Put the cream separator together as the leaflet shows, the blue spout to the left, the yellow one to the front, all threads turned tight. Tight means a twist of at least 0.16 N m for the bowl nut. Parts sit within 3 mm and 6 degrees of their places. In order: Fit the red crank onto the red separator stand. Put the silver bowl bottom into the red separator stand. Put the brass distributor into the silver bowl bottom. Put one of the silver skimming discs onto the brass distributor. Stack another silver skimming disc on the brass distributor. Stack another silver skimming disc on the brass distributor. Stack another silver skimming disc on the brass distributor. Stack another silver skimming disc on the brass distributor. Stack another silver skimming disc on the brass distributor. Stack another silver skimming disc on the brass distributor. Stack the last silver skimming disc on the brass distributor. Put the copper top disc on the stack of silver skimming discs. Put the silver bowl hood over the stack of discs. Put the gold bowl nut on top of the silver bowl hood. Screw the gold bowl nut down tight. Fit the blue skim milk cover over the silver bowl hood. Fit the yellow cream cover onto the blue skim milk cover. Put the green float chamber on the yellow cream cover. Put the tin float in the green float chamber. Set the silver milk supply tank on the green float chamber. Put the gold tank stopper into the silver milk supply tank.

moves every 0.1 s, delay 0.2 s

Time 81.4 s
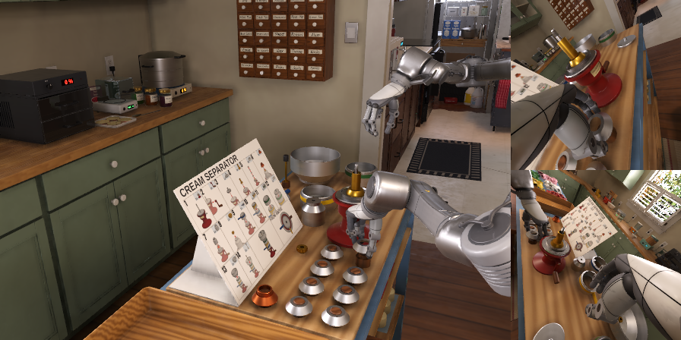C521 R594606602500600500404500473030t515528634i526574635m507574636r489543571e686571661 L564653509499600502527502404052t513484634i526415635m507416635r489455561e590595396

L498449515498500498500t501478496
L498451521498500497500t501478496
L498453525497500496500t501478496
L497455530497500496500t501478496
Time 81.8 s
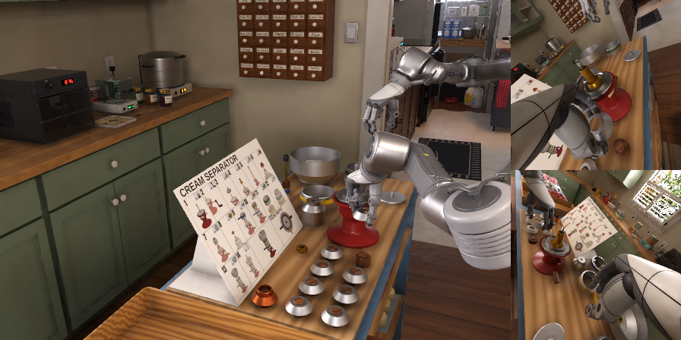C521 R594606602500600500404500473030t515528634i526574635m507574636r489543571e686571661 L564631514501600500527500404052t513484634i526415635m507416635r489453560e581584399

L497458533497500496500t501478496
L497461537497500496500t501478496
L497465540497500496500t501478496
L496476544497500496500t501478496
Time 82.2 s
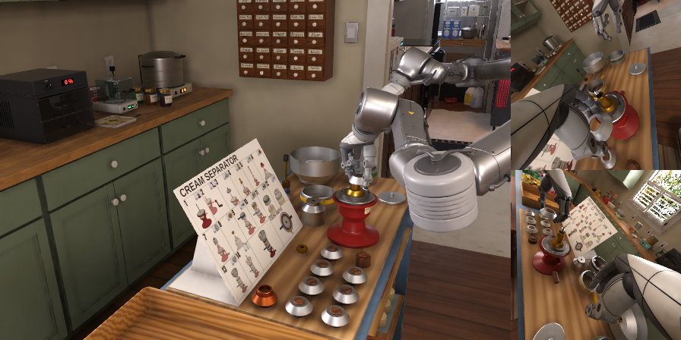C521 R594606602500600500404500473030t515528634i526574635m507574636r489543571e686571661 L563613526506600496527494404052t513484634i526415635m507416635r489453560e568577414

L496490544497500496500t501478496
L497505534498500497500t501478496
L499515519t501478496
L499513506500500500500t501478496
